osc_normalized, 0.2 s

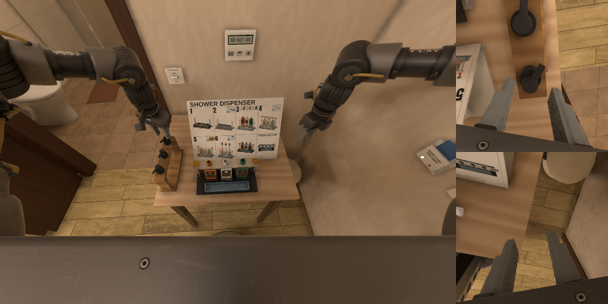R 524 -314 1010, 0 0 -100, 48 -88 0, 34. L 553 276 988, 1 0 -100, 32 95 1, 39. Base. Head 0 56. Camera 121 0 1496, 56 0 -83, 0 -100 0

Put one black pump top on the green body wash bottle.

[0.000, 0.000, 0.000, 0.000, 0.000, 0.000, 0.39, 0.011, -0.010, -0.118, 0.000, 0.000, 0.000, 0.29, 0.000, 0.000, 0.000, 0.000, 0.000]
